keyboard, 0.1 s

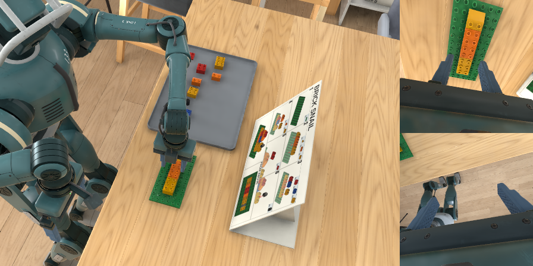R -206 915 438, 0 100 0, -28 0 -96, 110. L 18 1161 718, 0 100 0, 97 0 -26, 47. Base. Camera 1241, 7 81 58, 100 -8 0

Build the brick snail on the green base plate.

L> d4 r2 w22
